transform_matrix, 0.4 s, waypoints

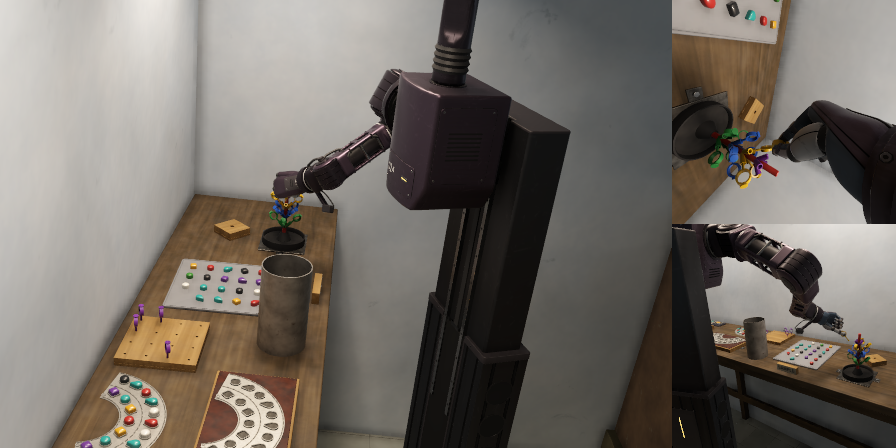R 186 -513 1017, -21 -83 -52, 98 -16 -14, 0, tips 12 34 105, 14 44 106, 5 37 58, -8 34 51, -18 34 46. Base. Camera 683 1199 1740, -32 -86 -41, -95 31 10
matrix: -0.034 0.977 -0.212 0.186 0.538 -0.160 -0.827 -0.513 -0.842 -0.143 -0.520 1.017; gripper: 0.000; thumb: 0.012 0.034 0.105; index: 0.014 0.044 0.106; middle: 0.005 0.037 0.058; ring: -0.008 0.034 0.051; little: -0.018 0.034 0.046
base: 0.000 0.000 0.000

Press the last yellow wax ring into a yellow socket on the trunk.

matrix: -0.033 0.977 -0.212 0.182 0.532 -0.162 -0.831 -0.522 -0.846 -0.141 -0.515 1.009; thumb: 0.014 0.041 0.103; index: 0.015 0.038 0.104
